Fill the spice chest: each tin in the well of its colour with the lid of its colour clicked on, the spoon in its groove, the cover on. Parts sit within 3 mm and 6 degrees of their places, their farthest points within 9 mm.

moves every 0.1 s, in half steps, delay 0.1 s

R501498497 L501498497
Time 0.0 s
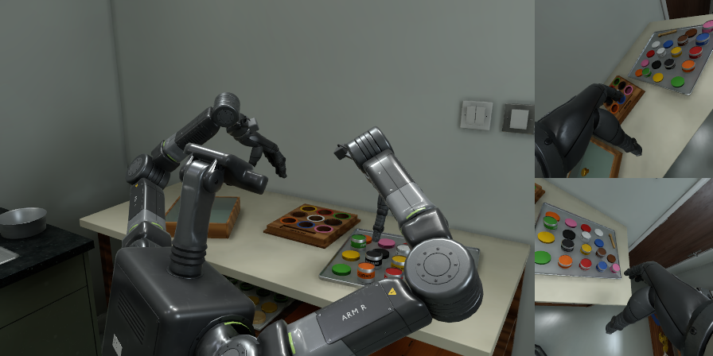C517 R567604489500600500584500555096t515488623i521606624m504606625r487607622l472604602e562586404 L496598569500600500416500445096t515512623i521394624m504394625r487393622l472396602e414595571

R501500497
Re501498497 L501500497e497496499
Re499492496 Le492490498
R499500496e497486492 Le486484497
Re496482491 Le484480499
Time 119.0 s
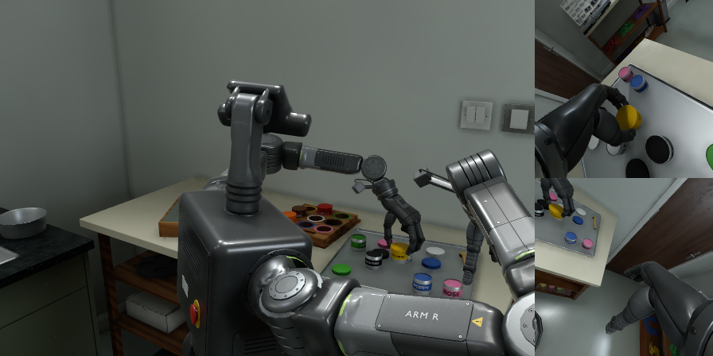C517 R595603446500600500575500566096t515488623i521606624m504606625r487607622l472604602e574578354 L586640548500600500427500569044t515483624i524424625m507424625r490460559l479460554e496584583

L498488501r500499498l500499498
hold
hold
Lt502478495r500499499
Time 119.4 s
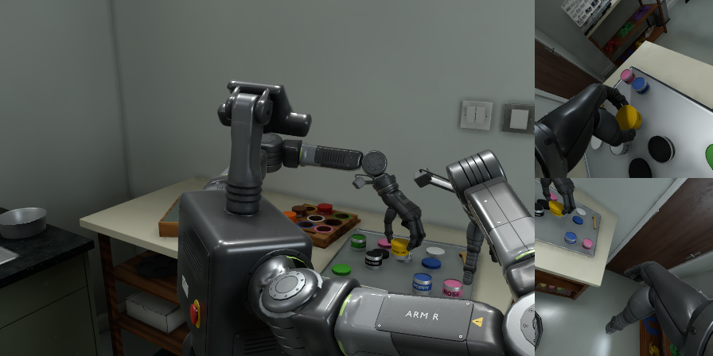C517 R596603446500600500575500566096t515488623i521606624m504606625r487607622l472604602e574578354 L587638548500600500427500569044t515483624i524424625m507424625r490459557l478459552e496583583

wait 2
L495486504t503475495i498513498m499512497r499499500
L492474512500498500500t503474495
L483472531499490498500t503474494
L471484554500482500500t502474494i499514497e456492510
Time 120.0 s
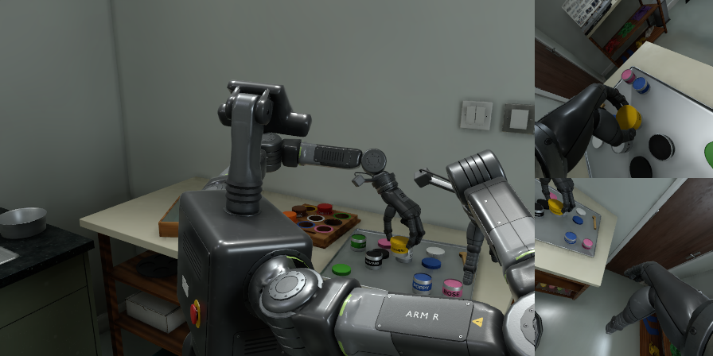C517 R596603446500600500575500566096t515488623i521606624m504606625r487607622l472604602e574578354 L586636549500600500427500568044t516483624i523424625m506424625r490457556l478459551e495583583

L457492579500474500500
L448496598500470500500
L442498609500466500500
L443498613500466500500e429516511
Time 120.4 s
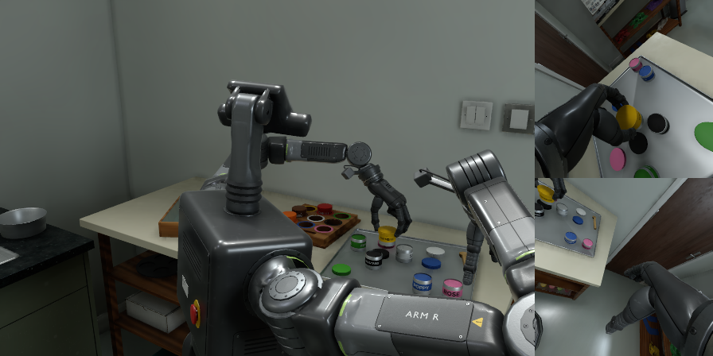C517 R596603446500600500575500566096t515488623i521606624m504606625r487607622l472604602e574578354 L579634563500600500417500556044t516483624i524424625m505424625r489457556l478459551e484583586

L444496610502466499500e433512506
L444496610503466501500e439514504
L442496609501466502500e442514501
L443498611500466500500e450514499
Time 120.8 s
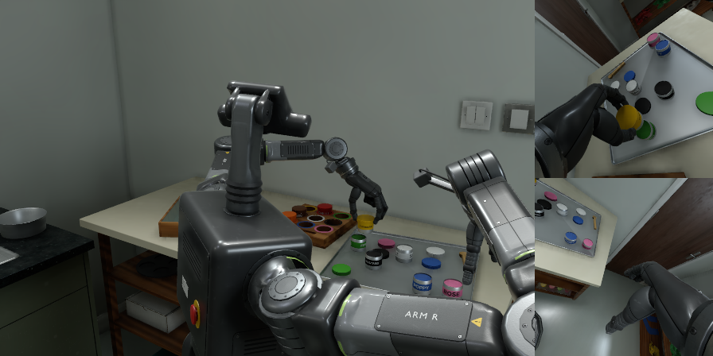C517 R595603446500600500575500566096t515488623i521606624m504606625r487607622l472604602e574579354 L569634583500600500408500538044t516483624i524424625m505424625r489457556l478459551e470586588

L443498611500466500500
L443498611500466500500t500474494m501512497
L444496610500466500500
L444496610503466501500
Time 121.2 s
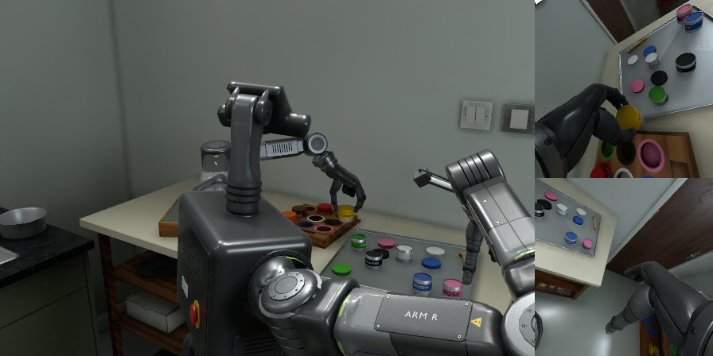C517 R595603446500600500575500566096t515488623i521606624m504606625r487607622l472604602e574579354 L557634608500600499401500513044t516483624i524424625m506424625r489457556l478459551e461589587

L444496610503466501500
L444496608503466501500
L444498610500464500500e502496499
L447496605500466500500e511492500
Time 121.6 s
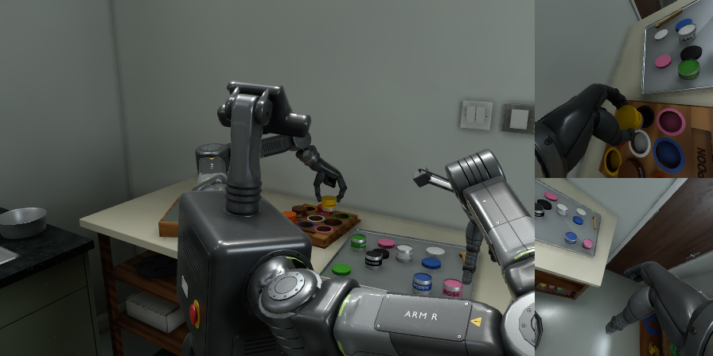C517 R595603446500600500575500566096t515488623i521606624m504606625r487607622l472604602e574579354 L545634630500600500401500489044t514483624i524424625m507423625r489457556l478459551e458591587

L455498589502464499500t503474494m500513496e511492500
L463502572503466501500
L470506558503476501500
L473516550
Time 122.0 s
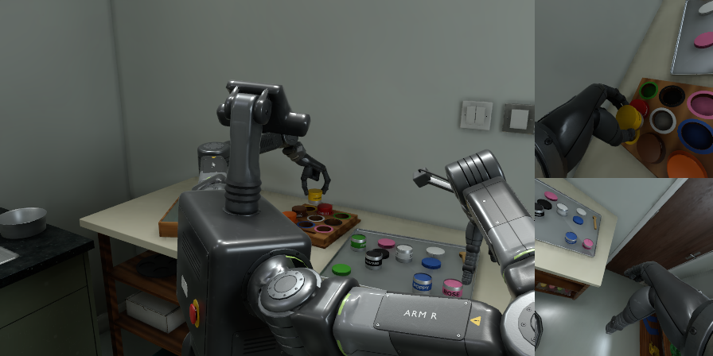C517 R595603446500600500575500566096t515488623i521606624m504606625r487607622l472604602e574578354 L536635649500600499406500466044t514483624i524424625m507424625r489457556l478459551e459590587

L482520534
L490520517
L498514505
L500508500t504474494
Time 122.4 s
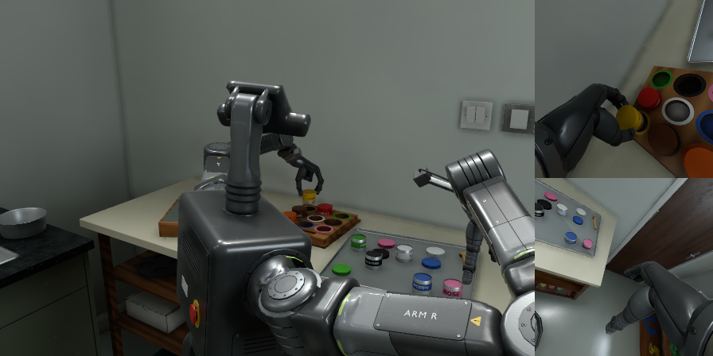C517 R595603446500600500575500566096t515488623i521606624m504606625r487607622l472604602e574578354 L532638656500600500408500461044t514483624i524424625m507424625r489457556l478459551e463591588

hold
hold
hold
hold
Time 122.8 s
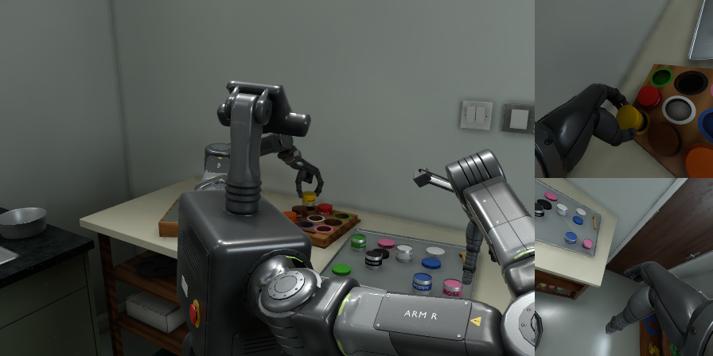C517 R595603446500600500575500566096t515488623i521606624m504606625r487607622l472604602e574578354 L532640657500600500408500462044t516483624i524424625m507424625r489457556l478459551e463591588

hold
L500496496
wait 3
L498504496
L498514496
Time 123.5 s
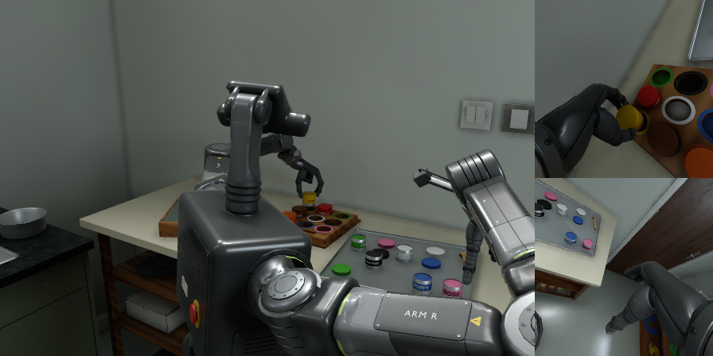C517 R595603446500600500575500566096t515488623i521606624m504606625r487607622l472604602e574578354 L532640657500600500408500462044t516483624i524424625m507424625r489457556l478459551e463591588

L500518496
L501518497
L499518498
L499518498
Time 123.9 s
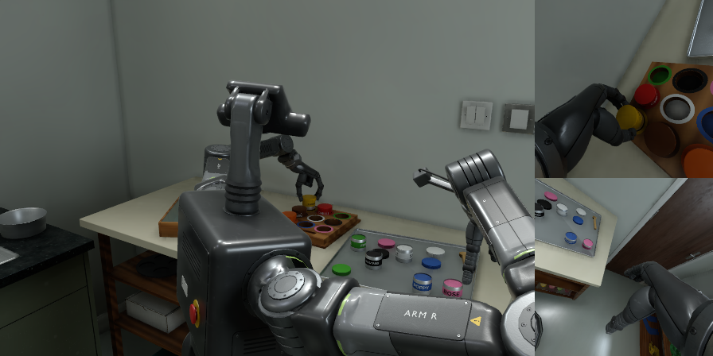C517 R595603446500600500575500566096t515488623i521606624m504606625r487607622l472604602e574578354 L533644656500600500408500462044t516483624i524424625m507424625r489457556l478459551e463592588

L499518498
L499516498
L499508498
hold
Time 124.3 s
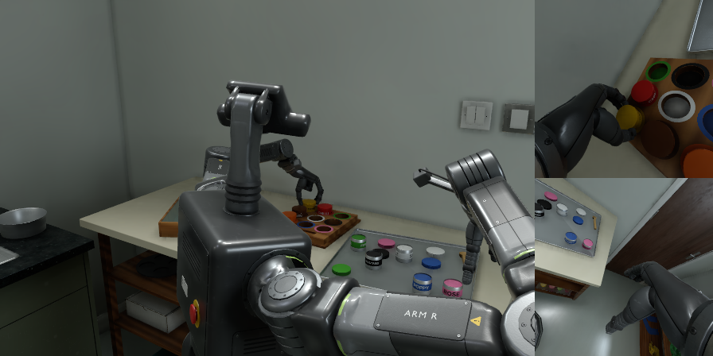C517 R595603446500600500575500566096t515488623i521606624m504606625r487607622l472604602e574578354 L532648657500600500408500462044t516483624i524424625m507424625r489457556l478459551e463594588

hold
Lt501480496i498510498m500509498
Lt500493499i499504499m500503499
L498492496t500501500i500499500m500499500
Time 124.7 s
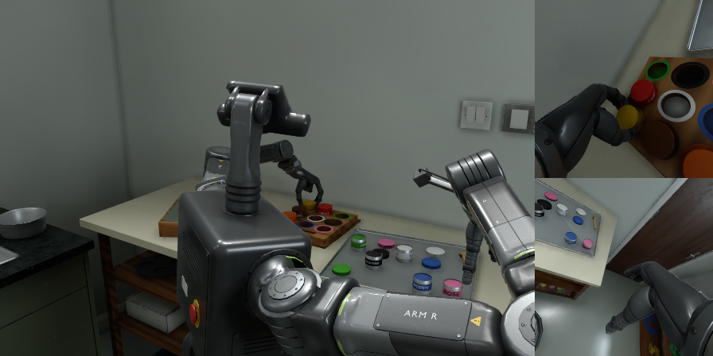C517 R595603446500600500575500566096t515488623i521606624m504606625r487607622l472604602e574578354 L532648657500600500408500462044t516483624i524424625m507424625r489457556l478459551e463594588

L498488496t500501500m500499500
L501478497t500501500i500498500m500498500
L504466494t500502500i500498500m500498500
L519452479t500506500i500494500m500494500r500501501l500501501
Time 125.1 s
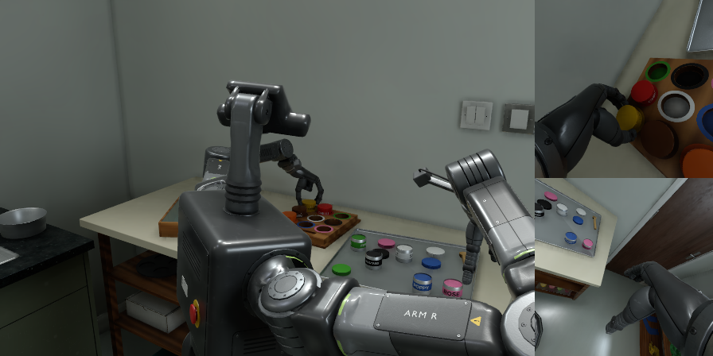C517 R595603446500600500575500566096t515488623i521606624m504606625r487607622l472604602e574578354 L532647656500600500408500462048t516486624i524422625m507422625r489457556l478459551e463593588

L539446460r500502504l500501504
Re500500500 L563460439t499503500i500497500m500497500r500501503l500501503e499480498
L577480424r500501507l501501506
L586494416l501501504
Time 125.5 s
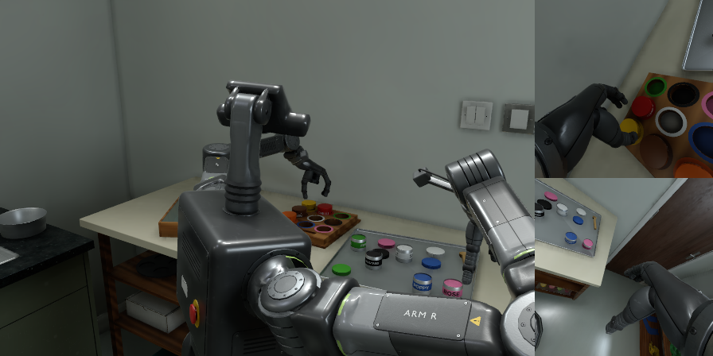C517 R595603446500600500575500566096t515488623i521606624m504606625r487607622l472604602e574578354 L539638650500600500408500461059t516491625i524417625m507417625r490459559l478460554e462591588

L588498415t500499500l501501504
L587498418r500500502
L585498419r500500502e542478497
L586496416
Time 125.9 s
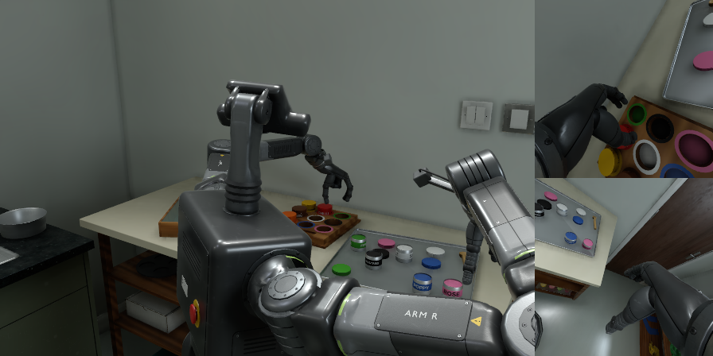C517 R595603446500600500575500566096t515488623i521606624m504606625r487607622l472604602e574578354 L557638634499600500408500462058t515490624i524417625m507417625r490459564l478461559e466588588

L586496416
L586496416l500500501
L586498416
L586496416e570478486
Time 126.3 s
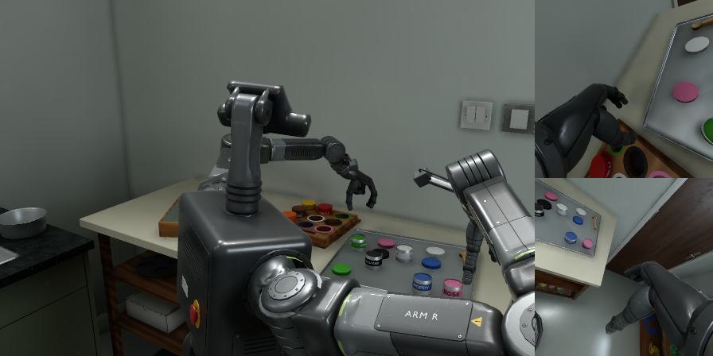C517 R595603446500600500575500566096t515488623i521606624m504606625r487607622l472604602e574578354 L574638618500600500408500462058t515490624i524417625m507417625r490459566l478461559e477584587

L587498418e574474480
L585496419l501500500
L584496417
L584496417
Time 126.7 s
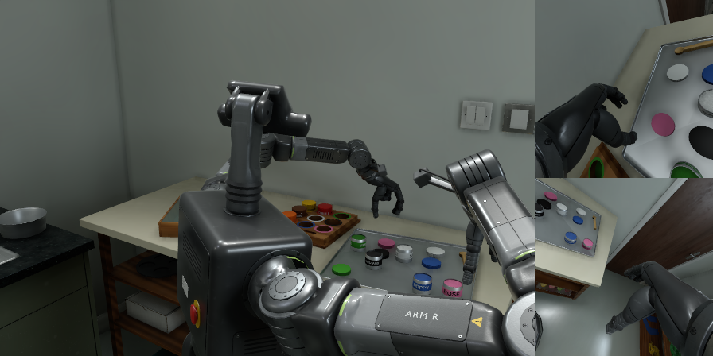C517 R596604446500600500575500566096t515488623i521606624m504606625r487607622l472604602e574579354 L591638602499600500408500462058t515490624i524417625m507417625r490459566l478461560e492580583

L584496417e584490462
L583500419e585490455
L582500422e584494452
L566510435
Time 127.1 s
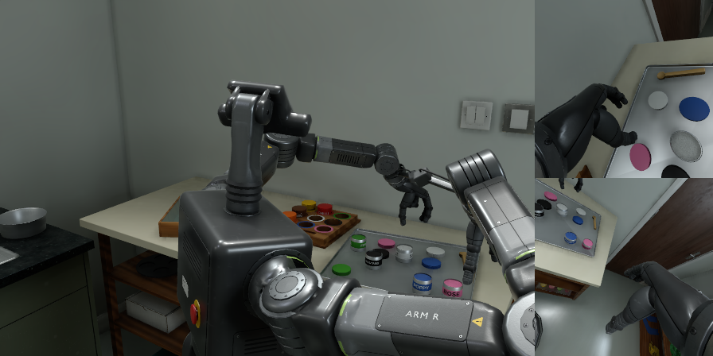C517 R596603446500600500575500566096t515488623i521606624m504606625r487607622l472604602e574578354 L608638586500600500408500462058t515490624i524417625m507417625r490459566l479461560e508577576

L549512451
L527516471
L515514483
L504510494
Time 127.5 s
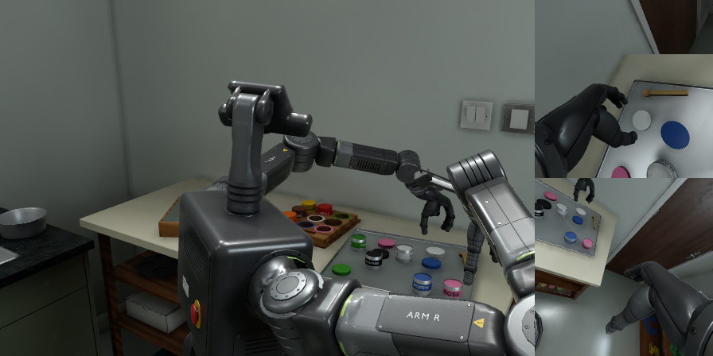C517 R596604446500600500575500566096t515488623i521606624m504606625r487607622l472604602e574578354 L619641576499600500408499462058t515490624i524417625m507417625r490459566l479461560e519579569

L501506497
L498504501
hold
hold
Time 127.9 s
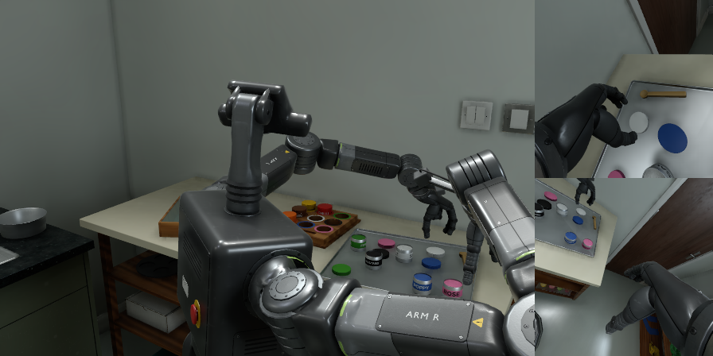C517 R596603446500600500575500566096t515488623i521606624m504606625r487607622l472604602e574578354 L620643575500600500408500462058t515490624i524417625m507417625r490459566l479461560e520580569

hold
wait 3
L496498502
hold
hold
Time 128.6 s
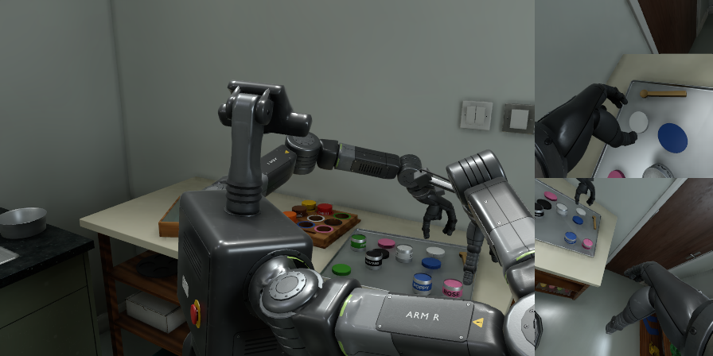C517 R596603446500600500575500566096t515488623i521606624m504606625r487607622l472604602e574578354 L620643575500600500408500462058t515490624i524417625m507417625r490459566l479461560e520580569

hold
L497512499
L497530499
L497552499
L498562501e512526497
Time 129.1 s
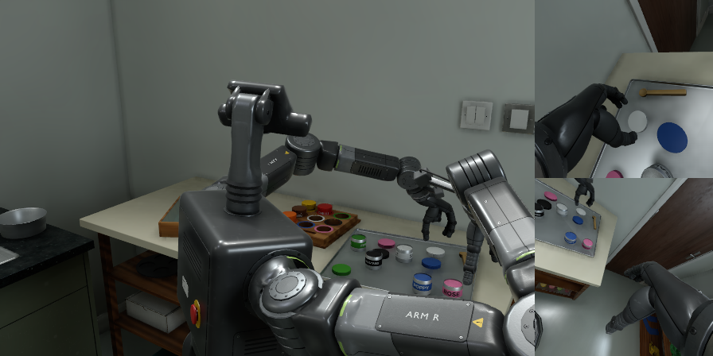C517 R596603446500600500575500566096t515488623i521606624m504606625r487607622l472604602e574578354 L620646575500600500408500462058t515490624i524417625m507417625r490459566l479461560e520581569

L498552501
L497532499t500497500i499503500m500503500
L497512499t500492500i499509500m500508500
L497504499t500488500i500512500m500512500
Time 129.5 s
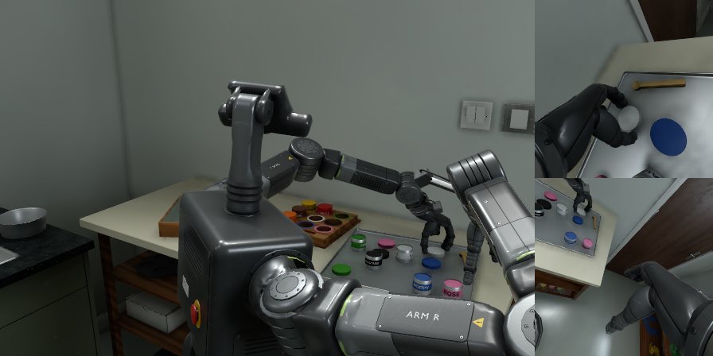C517 R596603446500600500575500566096t515488623i521606624m504606625r487607622l472604602e574578354 L620656575500600500408500462057t515489625i524417625m507417625r490459566l479461560e521585569

Lt500499500i500501500m500501500
Lt500495500i500500499m499500500r500500499l500500499
Lt501490499i499501500m499501499r500500497l500500497
Lt501488499i499505500m500504499l501500497
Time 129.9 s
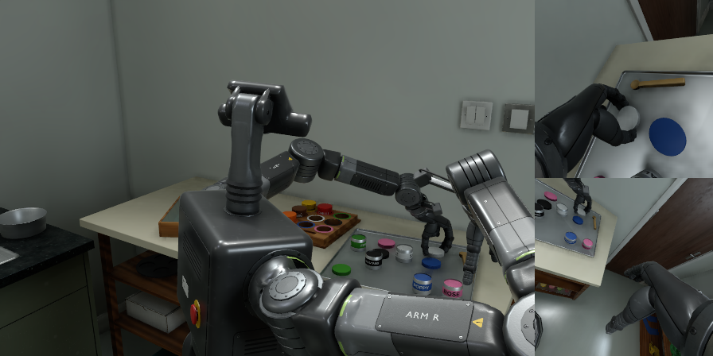C517 R595603446500600500575500566096t515488623i521606624m504606625r487607622l472604602e574578354 L620656575500600500408500462048t515486625i524422625m507422625r490459566l479461560e521586569

Lr500500497
Lt500489498i499508499m500507498r500500497l501499497
hold
Lm500507499r500500497
Lt501488498i500507499r500499497l500500498
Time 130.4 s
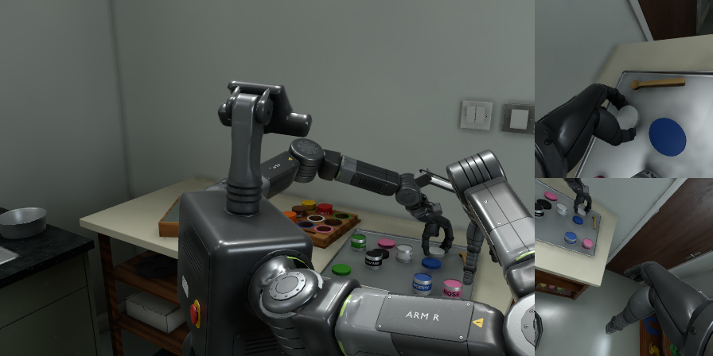C517 R596603446500600500575500566096t515488623i521606624m504606625r487607622l472604602e574578354 L620657575500600500408500462046t515484624i523423625m506423625r490459561l479460555e521586569

L497500499
Lr500499497l500500498
hold
hold
L498488501r500499498l500499499
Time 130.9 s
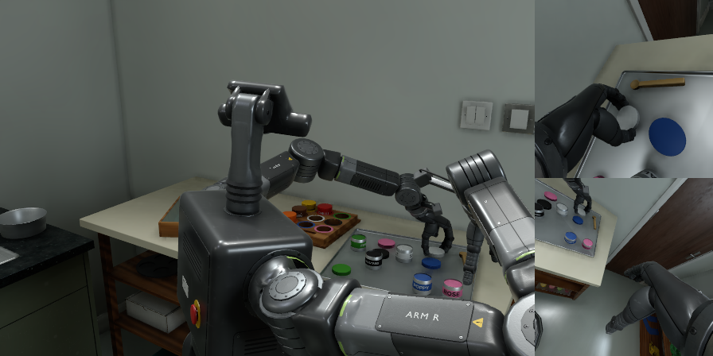C517 R596603446500600500575500566096t515488623i521606624m504606625r487607622l472604602e574578354 L620657575500600500408500462045t515484624i524423625m506423625r490459557l479460552e521586569

L497472499
L497440499
L491418495e484460503
L464418487500502500500e461448516
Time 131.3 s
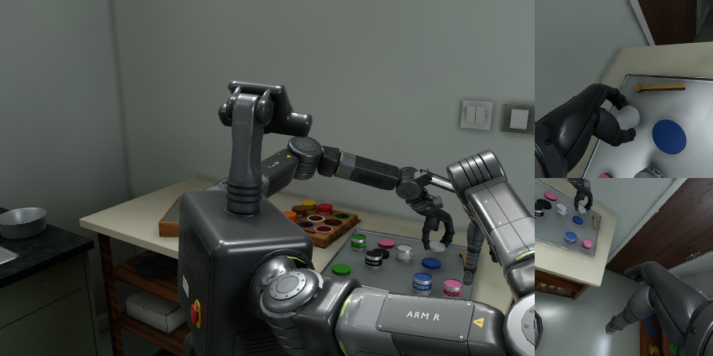C517 R596604446500600500575500566096t515488623i521606624m504606625r487607622l472604602e574578354 L620652575500600500408500462045t515484624i524423625m507423625r490458556l478459551e520584569

L432436477500504500500e436448529
L409464469500506500500
L403488465500506500500
L415500469
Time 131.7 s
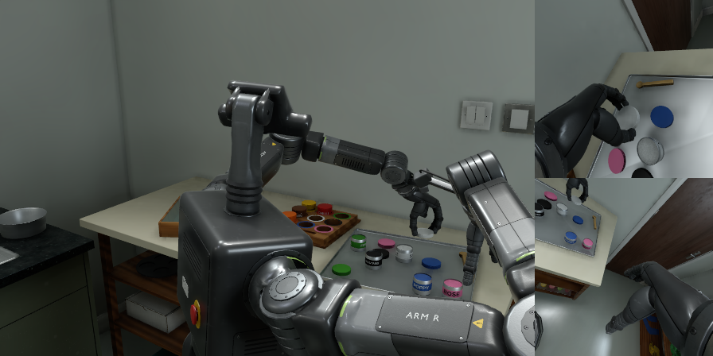C517 R595604446500600500575500566096t515488623i521606624m504606625r487607622l472604602e574579354 L607639570500600501407500464045t515484624i524423625m507423625r490458556l478459551e509574574

L436504477498504501500e451514527
L459506485
L476508490
L487506495
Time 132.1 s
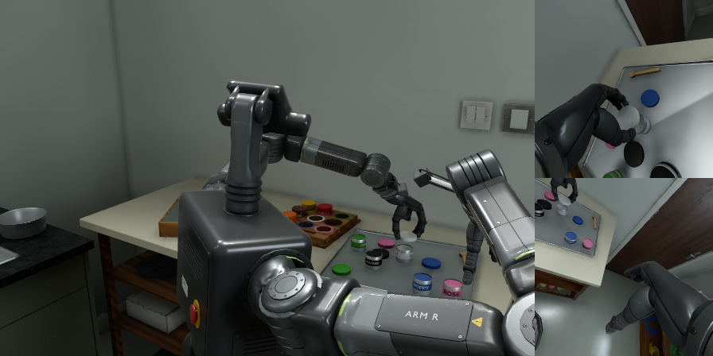C517 R595603446500600500575500566096t515488623i521606624m504606625r487607622l472604602e574578354 L595640566500600500406500466045t515484624i524423625m507423625r490458556l478459551e498575580

L492504497
hold
L497500499
hold
hold
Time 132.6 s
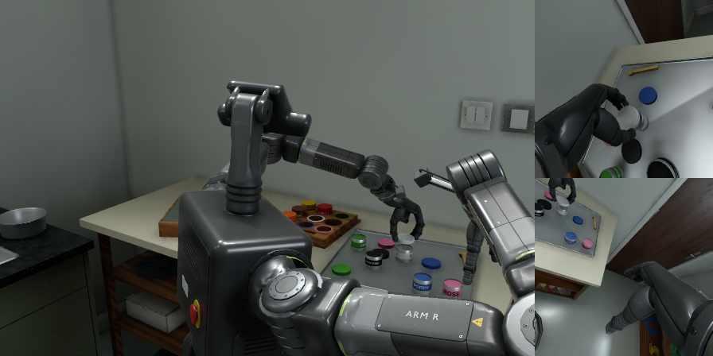C517 R595603446500600500575500566096t515488623i521606624m504606625r487607622l472604602e574578354 L594641566500600500406500466045t515484624i524423625m507423625r490458556l478459551e497576581

hold
L499512498
L498524496
L499528498
L499524498
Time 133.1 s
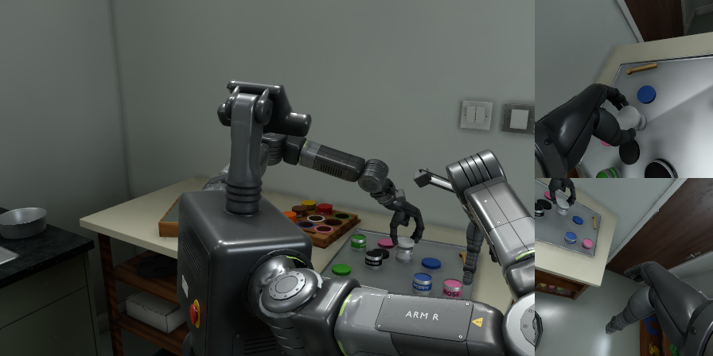C517 R596603446500600500575500566096t515488623i521606624m504606625r487607622l472604602e574578354 L594645565500600500406500466045t515484624i524423625m507423625r490458556l478459551e497577581

L499520498
L497516499
L497508499
hold
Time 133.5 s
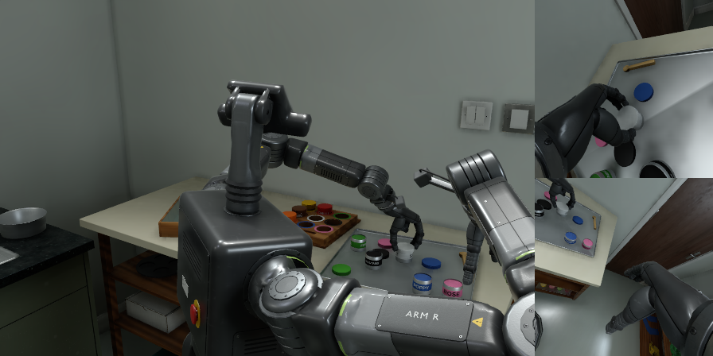C517 R596603446500600500575500566096t515488623i521606624m504606625r487607622l472604602e574578354 L594648565500600500406500466045t515484624i524423625m507423625r490458556l478459551e498579581

hold
Lt501491499i499505499m500505499r500499500l500499500
Lt500497500i500502500m500502500r500499500l500499500
Lt500501500i500499500m500499500r500501500l500501500
Lt500501500i500498500m500498500r500501500l500501500
Lt500501500i500498500m500498500
Lt500502500i500497500m500497500
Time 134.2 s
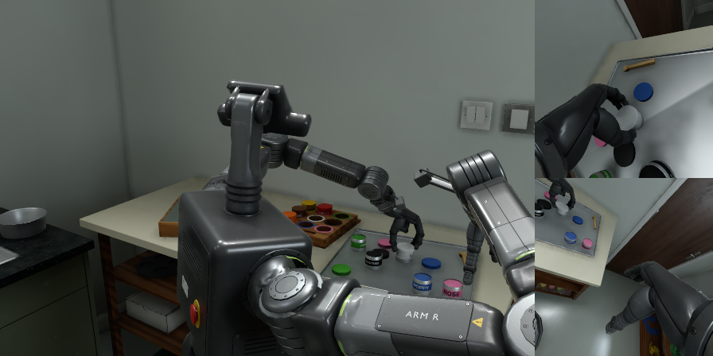C517 R596603446500600500575500566096t515488623i521606624m504606625r487607622l472604602e574578354 L594649565500600500406500466049t515486624i524422625m507421625r490458556l478459551e498579581

Lt500505500i500495500m500495500r500500501l501500501
Lt500504500m500496500r500502503l501502503
Lr500501506l501501505
hold
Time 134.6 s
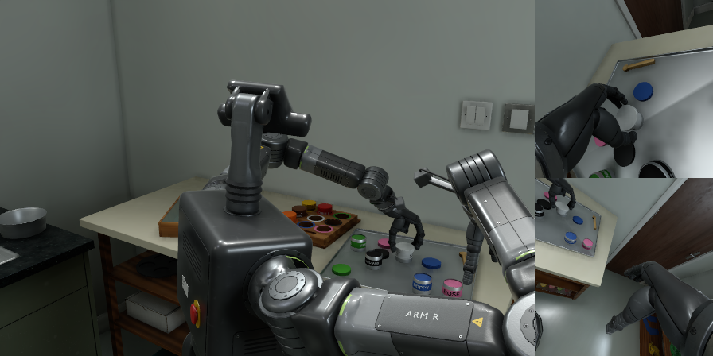C517 R595603446500600500575500566096t515488623i521606624m504606625r487607622l472604602e574578354 L594649565500600500406500466057t515490624i524417625m507417625r490459558l478460553e498579581

L500494500r500500503l500500502
L500482500r500500502l500500502
L495470498501500502500r500500502
L479462491498500510500
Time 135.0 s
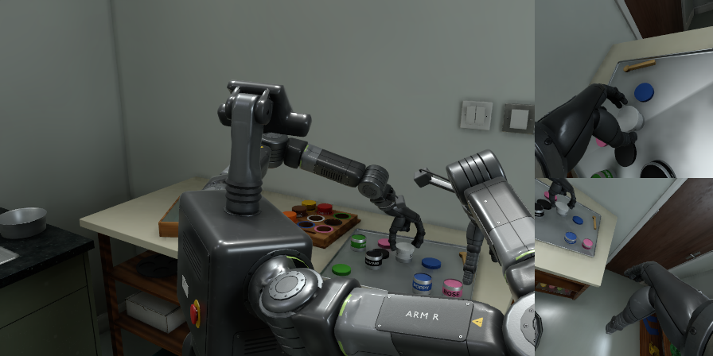C517 R596603446500600500575500566096t515488623i521606624m504606625r487607622l472604602e574578354 L594647566500600500406500466058t515490624i524417625m507417625r490460563l478461557e498579581

L461464486494500516500r500500502l500500502
L459474485494500518500r500500502e487480499
L464488487495500515500e491488499
L479502491l501500501e497494499
